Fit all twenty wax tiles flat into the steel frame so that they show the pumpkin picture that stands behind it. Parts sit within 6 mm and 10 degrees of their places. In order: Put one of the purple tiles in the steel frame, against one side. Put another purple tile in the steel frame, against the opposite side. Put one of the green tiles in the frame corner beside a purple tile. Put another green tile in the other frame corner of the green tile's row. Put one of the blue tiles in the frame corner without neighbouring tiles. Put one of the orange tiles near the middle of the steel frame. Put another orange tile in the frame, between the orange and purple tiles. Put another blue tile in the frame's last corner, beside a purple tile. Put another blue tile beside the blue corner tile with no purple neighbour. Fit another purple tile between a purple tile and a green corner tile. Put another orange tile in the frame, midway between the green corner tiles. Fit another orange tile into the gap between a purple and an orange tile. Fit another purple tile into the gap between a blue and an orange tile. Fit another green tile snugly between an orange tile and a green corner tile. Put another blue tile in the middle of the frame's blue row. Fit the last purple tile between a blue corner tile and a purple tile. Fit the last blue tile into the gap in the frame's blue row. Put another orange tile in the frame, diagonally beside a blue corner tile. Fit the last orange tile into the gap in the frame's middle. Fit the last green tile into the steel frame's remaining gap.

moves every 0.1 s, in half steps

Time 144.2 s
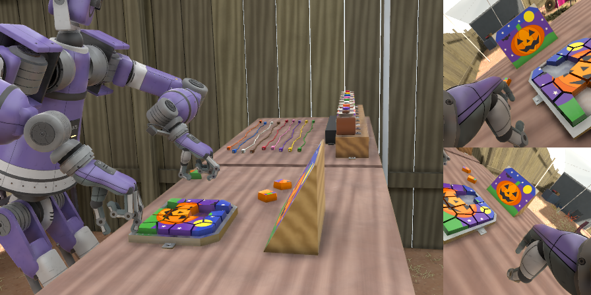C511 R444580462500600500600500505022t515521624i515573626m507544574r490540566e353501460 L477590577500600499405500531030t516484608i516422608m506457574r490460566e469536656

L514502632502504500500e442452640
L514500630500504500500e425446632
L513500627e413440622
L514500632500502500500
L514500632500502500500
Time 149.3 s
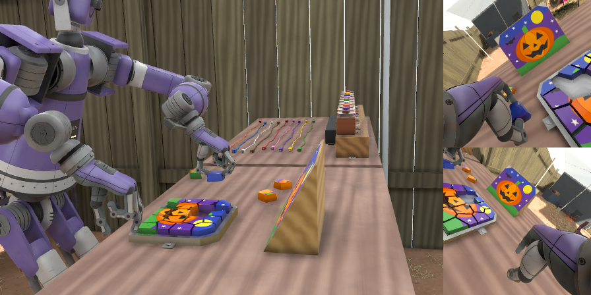C511 R444580462500600500600500505022t515521624i515573626m507544574r490540566e353501460 L489585564500600500403500526023t517480607i517428608m506455562r489456555e474533646

L504502371498496500500e513514367
L504506379498496500500e500512378
L503514398498496500500e491510399
L502522420498496500500
L502530453
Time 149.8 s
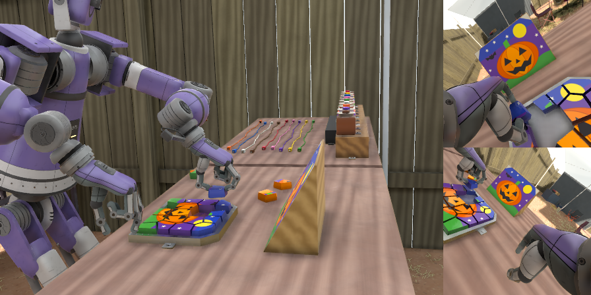C511 R444580462500600500600500505022t515521624i515573626m507544574r490540566e353501460 L490588535500600500402500522023t517480607i517428608m506455562r489456555e474536617

L502530478
L501520494
hold
hold
hold
L500508500
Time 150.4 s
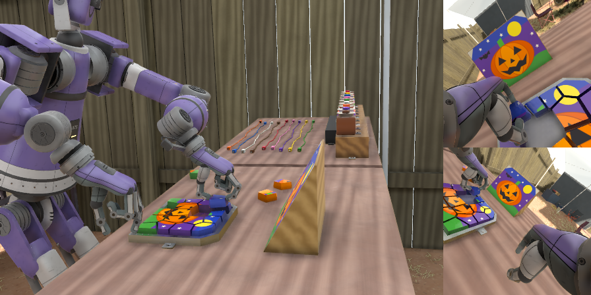C511 R444580462500600500600500505022t515521624i515573626m507544574r490540566e353501460 L490592532500600500402500522023t517480607i517428608m506455562r489456555e472538614

L500514500
L498518500
L498518500
L500520500
L500520502
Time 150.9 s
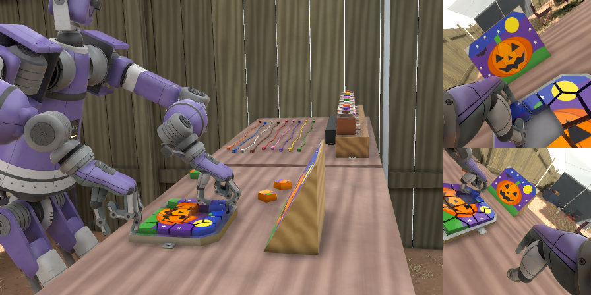C511 R444580462500600500600500505022t515521624i515573626m507544574r490540566e353501460 L490597532500600500402500522023t517480607i517428608m506455562r489456555e471540614

L500516502
L500512500t501491497i501509497
L502506499t500497499i500503499
L502504499t500501500i500499500
Lt499502500
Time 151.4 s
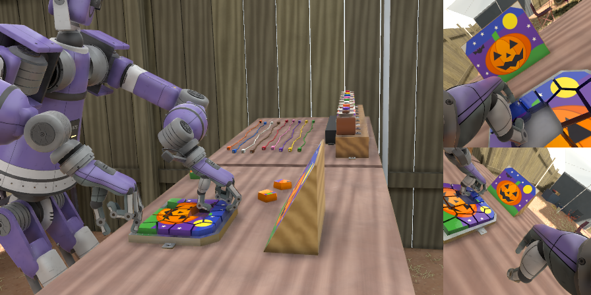C511 R444580462500600500600500505022t515521624i515573626m507544574r490540566e353501460 L490599532500600500402500522024t517480607i517428608m506455562r489456555e471542614

Lt499503500i500498500
Lt499503500i500497500
Li500496500m500501503r500501503
Li499497500m500501506r501503506
Rt500496501i500505501 Lr501503506
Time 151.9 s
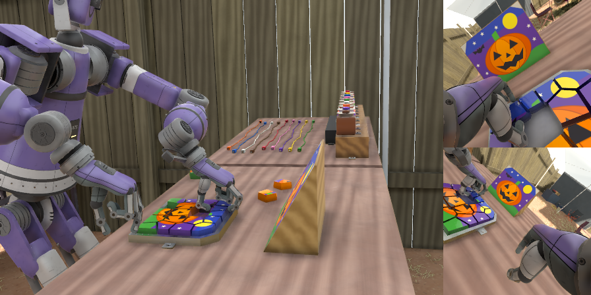C511 R444580462500600500600500505022t515521624i515573626m507544574r490540566e353501460 L490599532500600500402500522029t516484607i517424608m506456565r490458558e471542614

Rt500487502i500516502 Lt500499499i499500499m500500506r500502506
Rt500476501i500525500 Lm500500506r500501505
Rt500473498i500525497 Lm500501505
Rt500480496i500516496 Lr500500502
hold
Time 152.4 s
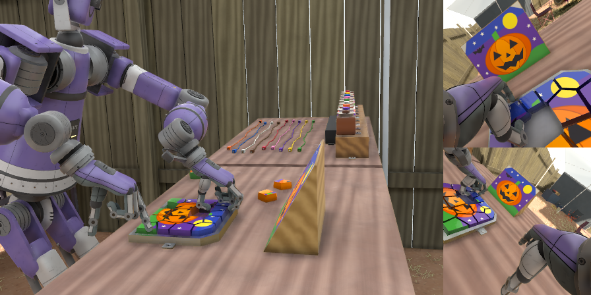C511 R444580462500600500600500505066t515492624i515603625m507544574r490540566e353501460 L490599532500600500402500522027t516483606i516424607m506457574r490460565e471542614

Rt500496499
hold
hold
hold
L500482502e508486500
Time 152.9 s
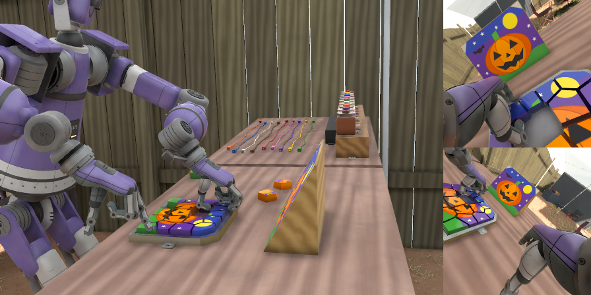C511 R444580462500600500600500505070t515488623i515602625m507544574r490540566e353501460 L490599532500600500402500522027t516482606i516424607m506457574r490460566e471542614

L504464507500498500500
L522456528500490500500
L540462554502480500500
L561474577502470500500
L568488590500464500500e510488558
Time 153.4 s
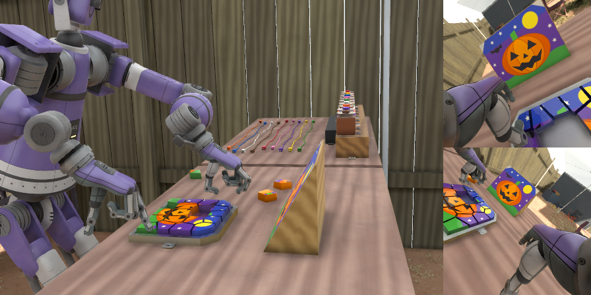C511 R444580462500600500600500505070t515488623i515602625m507544574r490540566e353501460 L498591542500600500400500509027t516482606i516424607m506457574r490460566e474537621

L574496599500460500500e509488562
L576498600500460500500e506490559
L572500597500460500500e501494552
L574500599500460500500e500492548
L576500600502460500500e499492543
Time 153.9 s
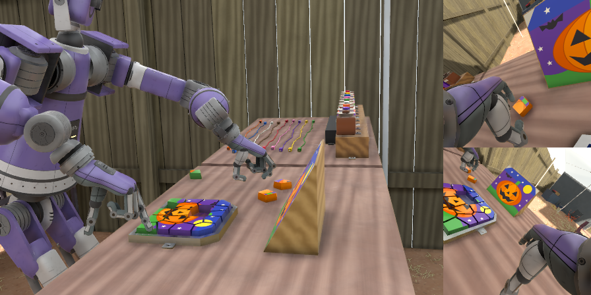C511 R444580462500600500600500505070t515488623i515602625m507544574r490540566e353501460 L517590568500600500404500474027t516482606i516424607m506457574r490460566e475535636

L573502595502462500500e497492536
L569504592500464498500e496492530
L563510586500466498500e496494524
L551522569500474500500
L538528553500480500500
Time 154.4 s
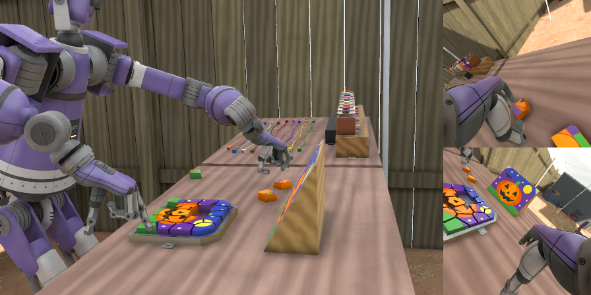C511 R444580462500600500600500505070t515488623i515602625m507544574r490540566e353501460 L533592591500600500416500446027t516482606i516424607m506457574r490460566e474534642

L523530531500488498500
L511526515500494498500
L503516503
L502506500
hold
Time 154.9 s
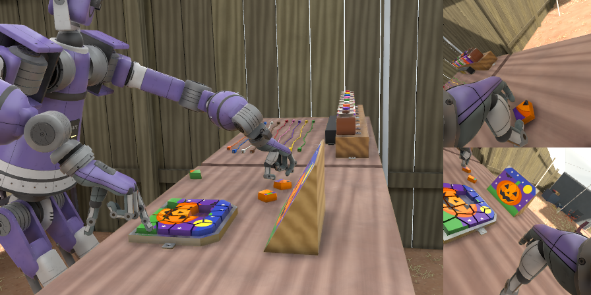C511 R444580462500600500600500505070t515488623i515602625m507544574r490540566e353501460 L536598595500600500419500441027t516482606i516424607m506457574r490460566e473536642

hold
L503504497502498500500
L506510493
L506514491
L503518497
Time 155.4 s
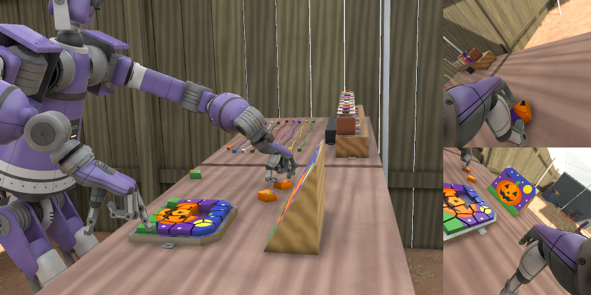C511 R444580462500600500600500505070t515488623i515602625m507544574r490540566e353501460 L537600594500600501420500440027t516482606i516424607m506457574r490460566e473536639

L500514498
L500510500t500497500i500503500
L500504498t501492500i501508500
Lt502489500i502512500
Lt501491500i501512500
